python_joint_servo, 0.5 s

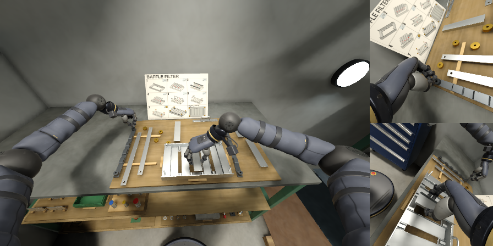R joints 71 42 -76 110 96 -63 -30, 433 -55 928, -4 0 -100, -4 100 0, 30, tips 15 24 124, 24 69 126, 6 69 126, -10 42 56, -22 41 51. L joints 70 45 -64 62 92 -61 -34, 678 307 918, 0 0 -100, -73 68 0, 0, tips 14 -46 122, 24 -53 125, 5 -53 125, -10 -42 60, -22 -40 54. Torso joints 679. Base. Camera 134 -1 1400, 76 0 -65, -1 -100 0
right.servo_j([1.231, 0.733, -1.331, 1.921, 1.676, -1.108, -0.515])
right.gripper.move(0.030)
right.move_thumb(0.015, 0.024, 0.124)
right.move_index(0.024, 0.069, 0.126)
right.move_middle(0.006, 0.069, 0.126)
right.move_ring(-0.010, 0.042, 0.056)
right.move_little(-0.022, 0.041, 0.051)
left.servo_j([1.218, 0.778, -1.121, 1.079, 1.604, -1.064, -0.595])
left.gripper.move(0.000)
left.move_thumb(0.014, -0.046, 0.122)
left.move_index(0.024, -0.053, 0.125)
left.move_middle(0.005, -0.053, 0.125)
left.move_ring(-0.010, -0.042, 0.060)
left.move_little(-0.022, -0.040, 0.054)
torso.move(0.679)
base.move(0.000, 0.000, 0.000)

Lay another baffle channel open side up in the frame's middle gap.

right.servo_j([1.221, 0.740, -1.334, 1.937, 1.673, -1.104, -0.506])
right.gripper.move(0.015)
right.move_thumb(0.018, 0.054, 0.114)
right.move_index(0.022, 0.053, 0.122)
right.move_middle(0.006, 0.054, 0.120)
right.move_ring(-0.010, 0.043, 0.056)
right.move_little(-0.021, 0.041, 0.051)
left.servo_j([1.218, 0.780, -1.122, 1.082, 1.603, -1.063, -0.593])
left.move_index(0.024, -0.052, 0.125)
left.move_middle(0.005, -0.052, 0.124)
left.move_ring(-0.010, -0.041, 0.059)
left.move_little(-0.021, -0.040, 0.054)
